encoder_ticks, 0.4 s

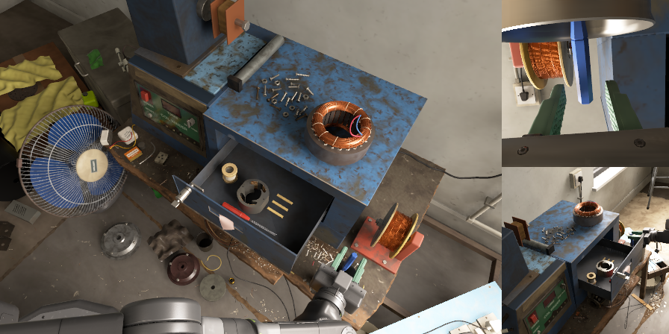R joints 94 103 20 101 48 -122, 176 -824 524, 68 -69 -24, 71 70 0, 40. Torso joints 340. Camera -27 -533 1340, 52 -10 -85, -18 -98 0
3120,3221,2276,3203,2598,657,40,340

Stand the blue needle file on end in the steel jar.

3129,3207,2307,3212,2609,636,40,340
